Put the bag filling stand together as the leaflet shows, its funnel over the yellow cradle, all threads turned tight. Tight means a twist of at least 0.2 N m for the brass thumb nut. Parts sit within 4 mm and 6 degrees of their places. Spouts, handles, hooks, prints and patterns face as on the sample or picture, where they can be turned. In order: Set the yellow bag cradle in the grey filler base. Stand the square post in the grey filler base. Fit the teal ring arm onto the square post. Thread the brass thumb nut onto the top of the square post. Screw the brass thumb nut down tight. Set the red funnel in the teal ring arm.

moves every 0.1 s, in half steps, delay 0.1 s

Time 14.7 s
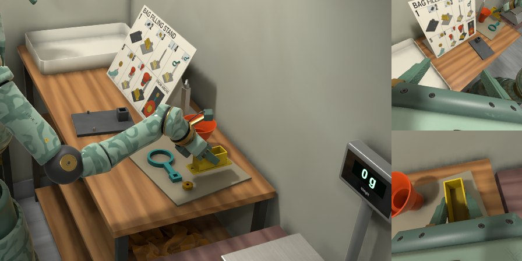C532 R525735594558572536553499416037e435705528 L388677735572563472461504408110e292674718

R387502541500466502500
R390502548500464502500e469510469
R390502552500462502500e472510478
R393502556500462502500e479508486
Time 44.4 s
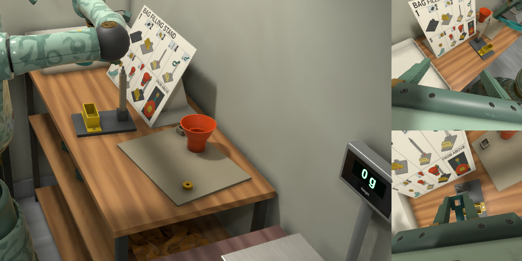C532 R457696661532590529530519406028e461644576 L388677735572563472461504408110e292674718

R521522508
R506522501
R502518500
R502512498
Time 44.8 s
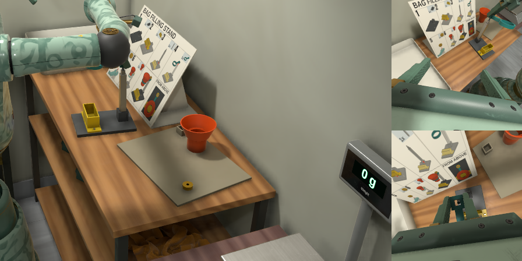C532 R463700663532590529530519406028e461648576 L388677735572563472461504408110e292674718

R504508496
R504508496
R502510498
R500510500500500498500
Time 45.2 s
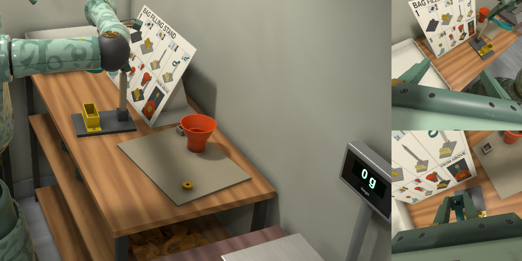C532 R463702662532590529530519407028e461650575 L388677735572563472461504408110e292674718

R498508500497500494500
R494504501492500483500
R494504503487500473500
R494504503483500469500
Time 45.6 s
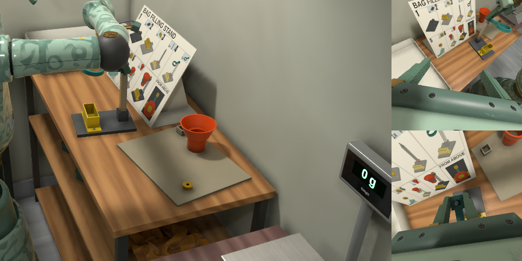C532 R463704662537589527531515406028e461650577 L388677735572563472461504408110e292674718

R494504501485500471500
R496506500490500481500
R498510500
hold
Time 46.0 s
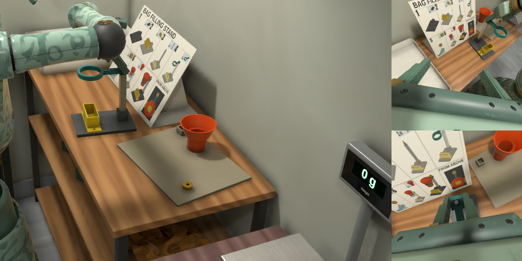C532 R462705663554582519533500405028e458647585 L388677735572563472461504408110e292674718

R500502498
hold
hold
R500502500500500500521
hold
